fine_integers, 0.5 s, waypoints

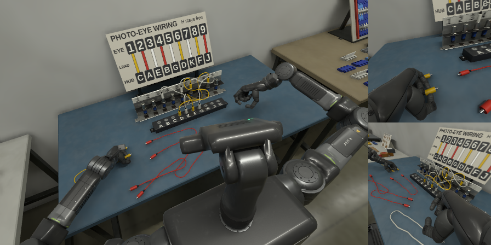R 432 -349 162, -22 42 -88, 89 46 0, 9, tips 17 30 107, 18 64 107, 7 44 74, -10 40 66, -21 39 60. L 526 208 -3, 7 -47 -88, -99 -14 0, 4, tips 18 -32 106, 18 -59 108, 6 -43 74, -10 -40 66, -21 -39 60. Base. Camera -62 128 785, 63 -24 -74, -41 -91 -6
43248,-34930,16220,-14080,-23055,-3500,907,1731,2989,10663,1759,6440,10739,660,4353,7413,-994,4010,6589,-2104,3917,5976,52610,20807,-334,20937,-18184,5281,356,1764,-3241,10635,1822,-5887,10812,568,-4307,7443,-988,-4016,6638,-2133,-3904,5975,0,0,0

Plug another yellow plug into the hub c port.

43302,-34916,16153,-14079,-23051,-3499,922,1718,2894,10618,1760,6456,10732,656,4372,7365,-998,4015,6575,-2158,3913,6006,52610,20807,-534,21077,-18011,5269,0,1980,-5206,9517,2253,-4065,9664,647,-4309,6963,-986,-4017,6180,-2038,-3904,5661,-3,15,1
